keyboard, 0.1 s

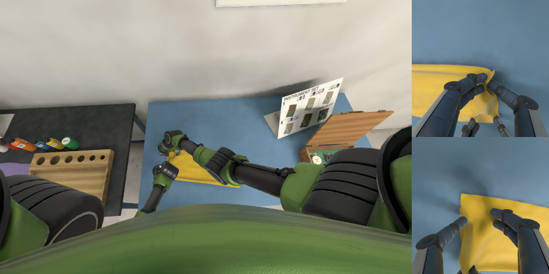R -211 968 316, 8 100 1, 98 -8 20, 42, tips 0 -32 145, 12 26 147, -12 29 146. L -217 960 185, 10 99 7, -97 8 21, 0, tips 0 19 143, 12 4 145, -12 2 145. Base. Head -4 66. Camera 998, 0 91 41, 100 0 0

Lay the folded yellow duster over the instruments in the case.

R> a2 r1 z8 thumb 0 1 0 middle 0 -1 1 L> r1
